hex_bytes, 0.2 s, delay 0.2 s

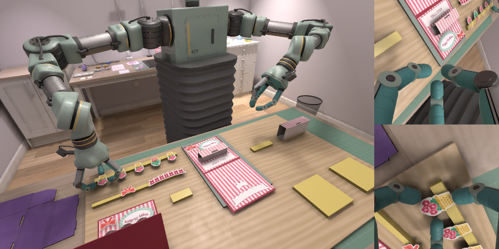R -295 443 402, 0 100 0, 57 0 82, 43, tips 0 -30 133, 26 15 133, -26 15 133. L 227 304 601, -64 71 -30, -64 -70 -30, 16, tips 0 16 146, 14 -8 147, -14 -8 147. Base. Camera 459, -3 53 85, 100 6 0

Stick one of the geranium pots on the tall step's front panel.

8038047FD800800800CF58007BE7F98278178017EE8087F87FA8007FD800800800E35800800800800800800800800800800800800
